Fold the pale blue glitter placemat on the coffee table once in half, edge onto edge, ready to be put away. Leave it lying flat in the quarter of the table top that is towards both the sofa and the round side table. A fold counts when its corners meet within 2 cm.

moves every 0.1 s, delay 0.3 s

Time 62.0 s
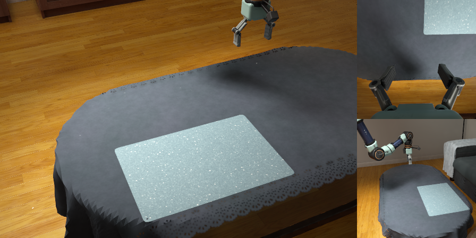C537 R552644535500600500408500461096e495608582

hold
B504499500
B514495500
B529490500
B542485499
B550483499
B556481500
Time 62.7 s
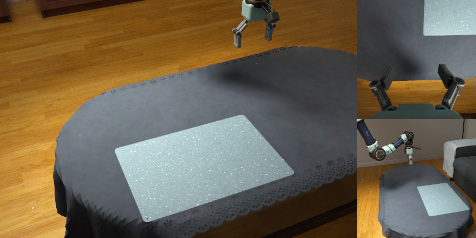C537 R553644530500600500408500461096e496608575

B557481500
B553482499
B545484499
B535488500
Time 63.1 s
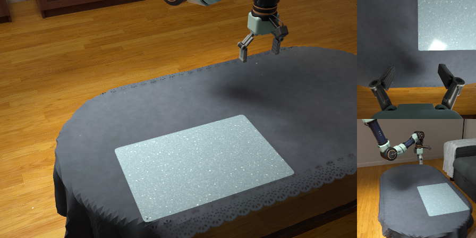C537 R555644501500600500408500461096e498608551

B521493500
hold
hold
R498512500500500500483 B500500500
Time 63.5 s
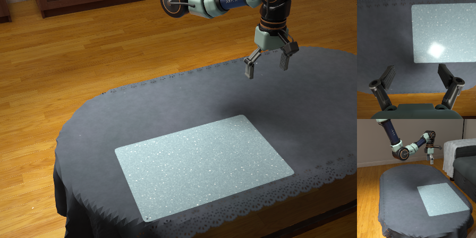C537 R556644487500600500408500461096e499608535

R496523494
R494534490
R494541492
R495544493499501500500
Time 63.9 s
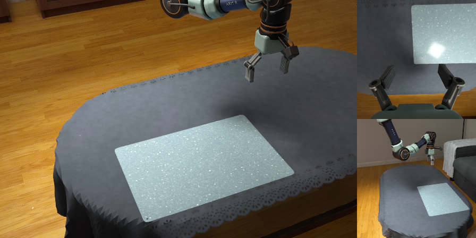C537 R555650486500600500408500461096e498608535

R495546492
R496546494
R497545496
R498546496
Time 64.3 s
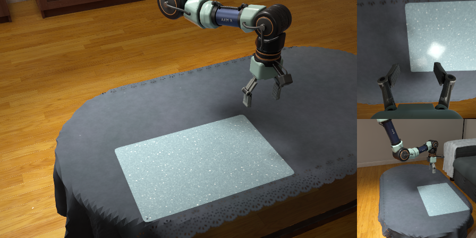C537 R552670483499600500408499462079e496609535

R498544496
R499539498500501500500
R500532499
R500523500
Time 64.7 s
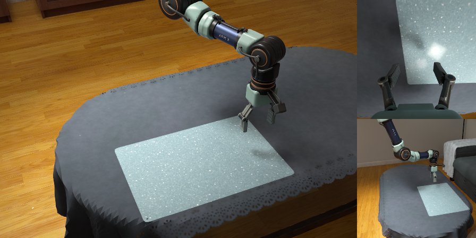C537 R551689481499600500408499462079e498607532

R500515500499500499500
R500508500
hold
R500500500
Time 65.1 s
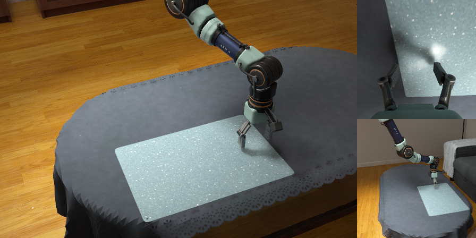C537 R551698481499600500407499462079e502605528

hold
hold
R500502501
R499505502
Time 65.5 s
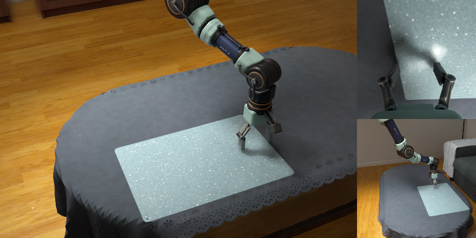C537 R551698481499600500407499462079e502605528

R499505502
R500503501
hold
hold
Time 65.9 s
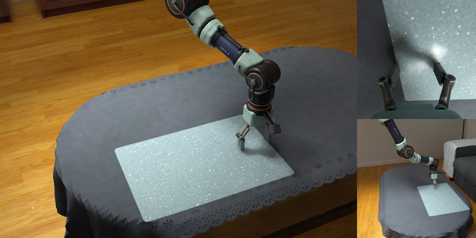C537 R551700482499600500407499462079e502605528

hold
hold
hold
hold
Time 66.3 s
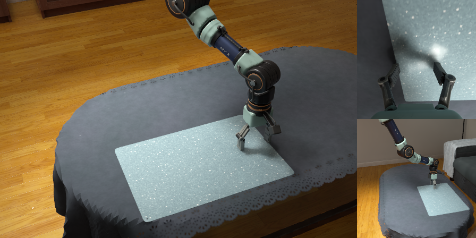C537 R551700482499600500407499462079e503605528

R500500500500500500460
R500500500500500500460
R500500500500500500490
R498503500500500501490
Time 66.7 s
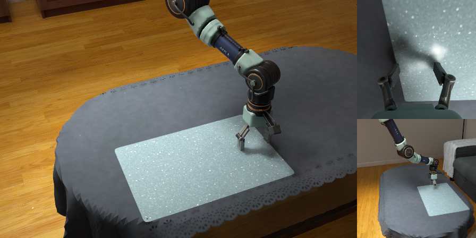C537 R551700482500600500407500462077e502605528

R498503501500500501490
R498502501500500500490
R497503501500500500490
R497503501500500501490
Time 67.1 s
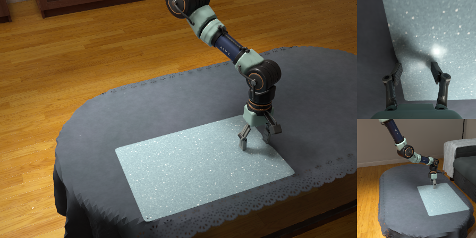C537 R552699482500600500407500462063e503605528

R498503501500500501490
R498503501500500500490
R497503501500501500490
R497503502500501501490
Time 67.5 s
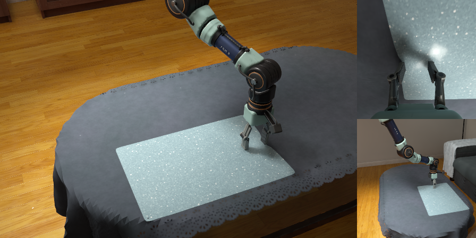C537 R552699482500600500407500462052e502605528

hold
R498503502500500500496
R498502502
hold
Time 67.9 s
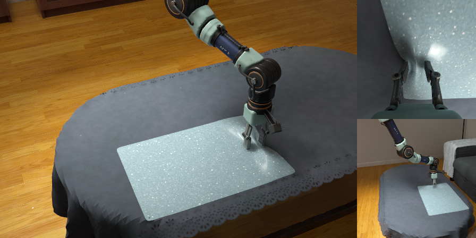C537 R552698482500600500407500463037e502606529

R498502501
R495502500
R493502499
R492503498
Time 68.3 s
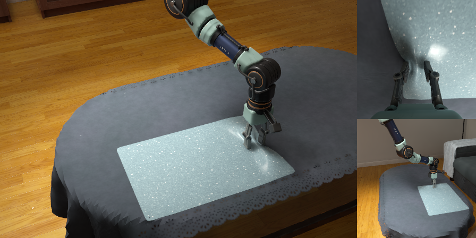C537 R551698482500600500407500463036e502606529

R491503498
R490502498
R491502498
R494502499
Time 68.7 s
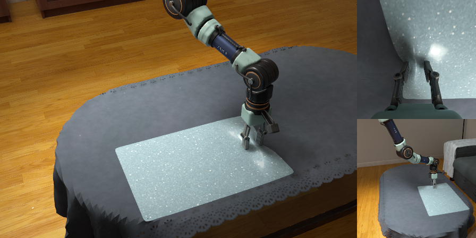C537 R549698481500600500407500463036e500606529

hold
hold
hold
hold
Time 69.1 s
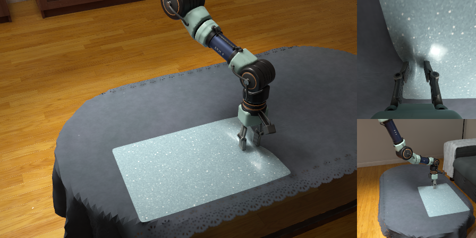C537 R547698480500600500407500463036e499607530

hold
R498502500500500501490
R498502500500500501490
R498502500500500501490
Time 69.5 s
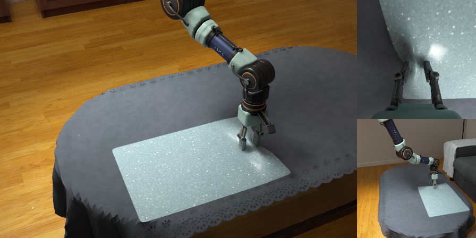C537 R547698480500600500407500463036e499607530

R498502500500500500490
R498502501500499500490
R498502501500500501490
R499502501500500501490
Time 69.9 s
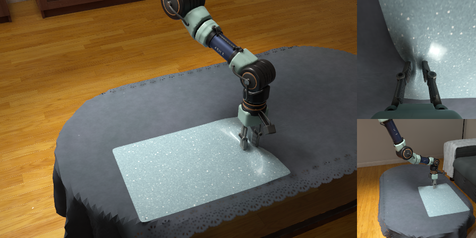C537 R547698480500600500407500463027e499607529

hold
hold
hold
hold
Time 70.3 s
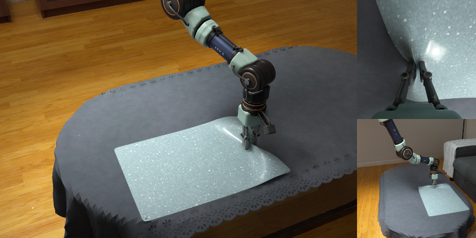C537 R547698480499600500407499463012e499607529

hold
hold
hold
R499501501
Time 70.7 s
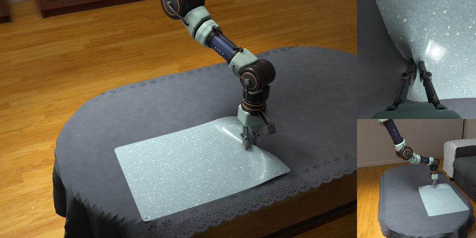C537 R547698480499600500407499463012e499607529

R498496500
R496488499
R493479498
R490475497
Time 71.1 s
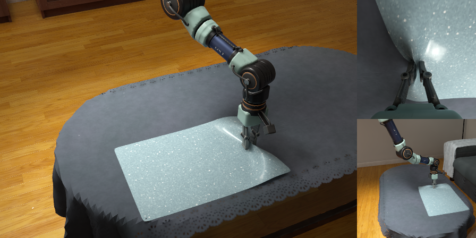C537 R547698480499600500407499463011e499607530

R492482497
hold
hold
hold
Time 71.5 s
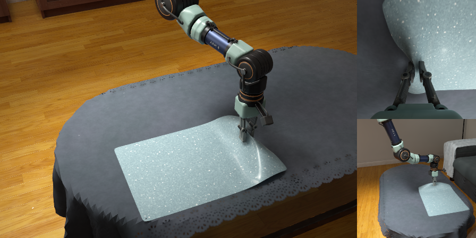C537 R543689479499600500407499463011e494609533

R500499500
hold
hold
R492489497500500500495
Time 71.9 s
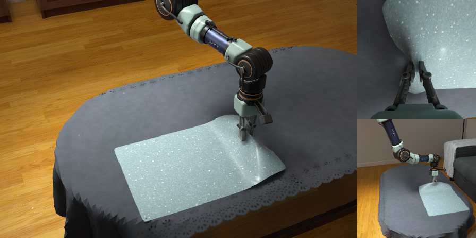C537 R544689479499600500407499463011e494609533

R483477493500500500495
R472471489500500501500
R466470486
R461474485499500502500
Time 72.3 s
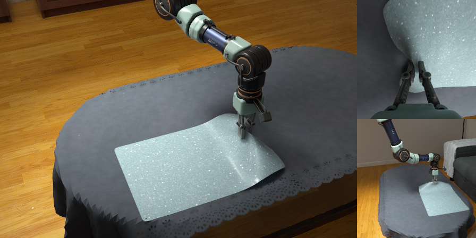C537 R539682477499600500407499463003e492610535

R457479483
R455486483500500502500
R454491481500501502500
R452498481
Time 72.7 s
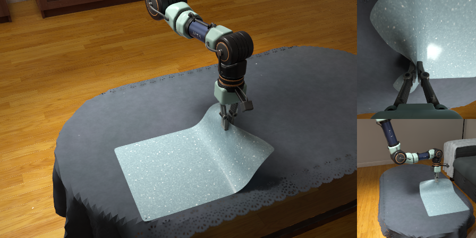C537 R524672472498600499407498463003e486611538

R453504482499500502500
R455512483499500503500
R456518483
R459525484499500502500
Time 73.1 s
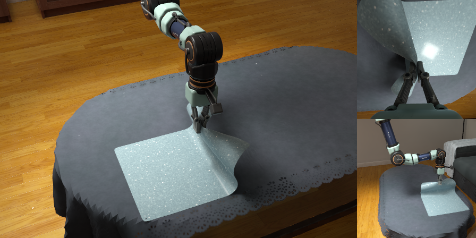C537 R502671463496600498407496463003e482611537

R462531486499500502500
R471533489
R480532492
R487528495
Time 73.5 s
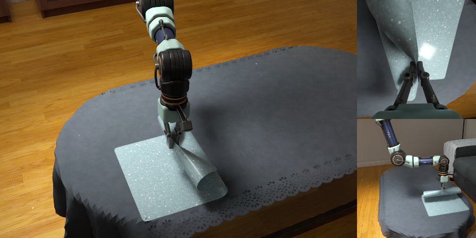C537 R486683457494600498407494463003e479611533

R490523497
R494516498
R497511498
R499506500
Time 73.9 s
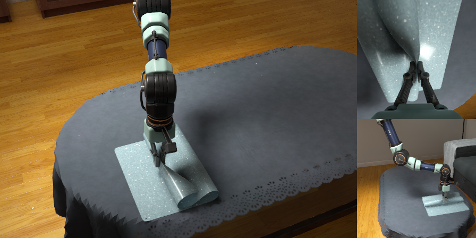C537 R480693455494600498407494463003e478609528

hold
hold
hold
hold
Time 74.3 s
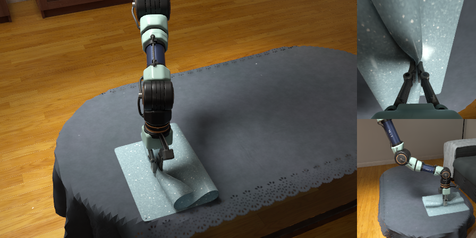C537 R479696454494600498407493463003e478609526

hold
R500500500
hold
hold
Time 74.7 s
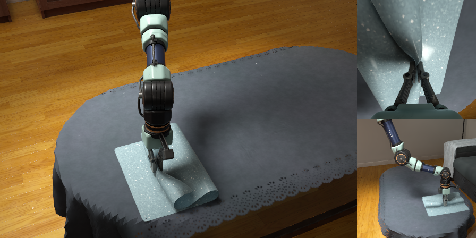C537 R479696454494600498407493463003e478609527

hold
hold
hold
hold
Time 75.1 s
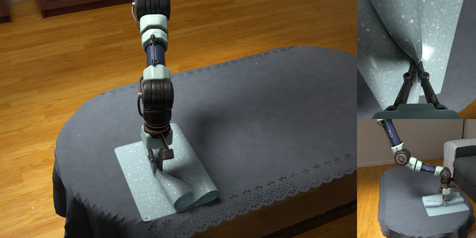C537 R479696454494600498407493463003e478609526

hold
R500500500500500500540
R500500500500500500540
R500500500500500500540
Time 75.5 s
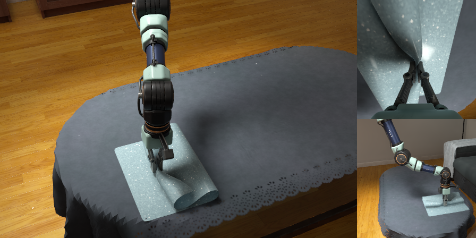C537 R479696454494600498407493463003e478609526

R500500500500500500540
R500500500500500500540
R500500500500500500530
hold
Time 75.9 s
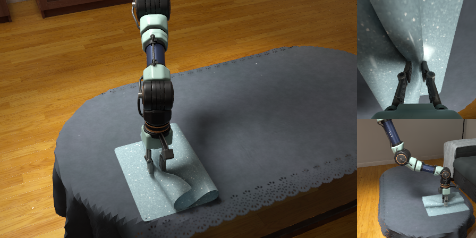C537 R479696454494600498407493463036e478609526

hold
hold
R497501499
R492503497
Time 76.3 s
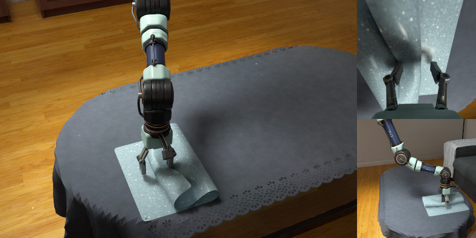C537 R479696454494600498407493463066e478609526

R487503495
R485501494
R484499493
R484497494
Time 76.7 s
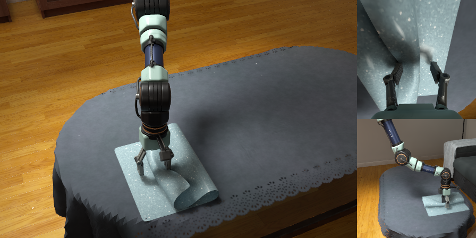C537 R476697453494600498407493463066e477608525

R485494494
R486491494
R486486494
R486479494
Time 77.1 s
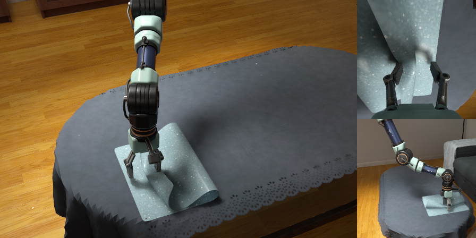C537 R469695451494600498407494463066e475607522

R488470496
R492461497
R495455498
R497453498
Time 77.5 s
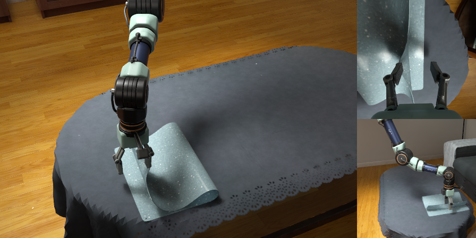C537 R464686448494600498407493463066e474608523

R499461499
R501470500
R501481500
hold
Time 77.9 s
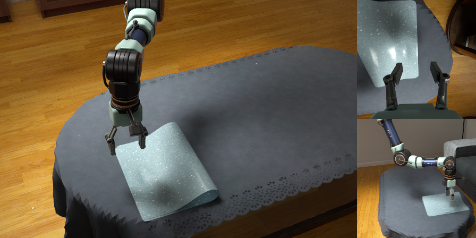C537 R462667448494600497407493463066e474608525

R500499500
hold
hold
hold
